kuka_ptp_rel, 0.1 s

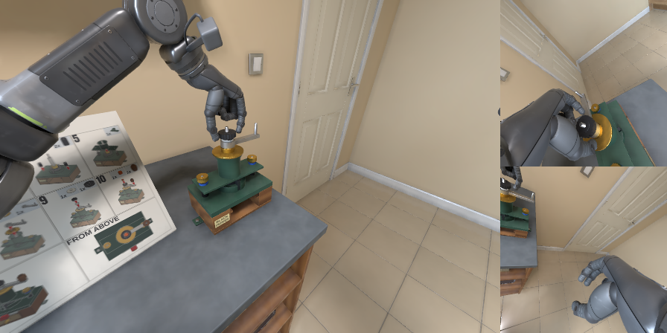R joints 159 62 -84 99 -78 110 -140, 403 -323 303, 0 0 -100, 100 1 0, 36, tips 15 21 124, 23 72 125, 6 72 126, -10 40 66, -21 39 60. L joints 125 20 -71 66 95 -85 6, 611 48 221, 0 0 -100, -72 70 0, 33, tips 14 -14 124, 15 -80 125, 6 -43 73, -10 -41 63, -22 -40 57. Torso joints 133. Base. Head 0 17. Camera 216 -2 367, 86 0 -52, 0 -100 0

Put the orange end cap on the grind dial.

R: GRIP(35.4)
L: PTP_REL {A1 0.99, A2 -0.92, A3 0.39, A4 -2.00, A5 0.22, A6 -0.97, A7 -0.74}
L: GRIP(32.0)
